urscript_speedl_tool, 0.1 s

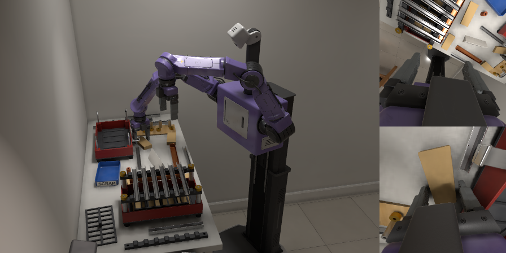R -282 1072 1905, 0 100 0, -84 0 -54, 66. L -95 693 1462, 0 100 0, -49 0 87, 94. Base. Camera 1975, 0 46 89, 100 1 0

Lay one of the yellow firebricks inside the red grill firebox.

speedl(in_tool([-0.002, 0.001, -0.005, 0.00, 0.00, -0.04]), a=5) # right
rq_move(168) # right
speedl(in_tool([0.000, 0.000, 0.000, 0.00, 0.00, 0.00]), a=5) # left
rq_move(0) # left
set_base([0.000, 0.000, 0.00])
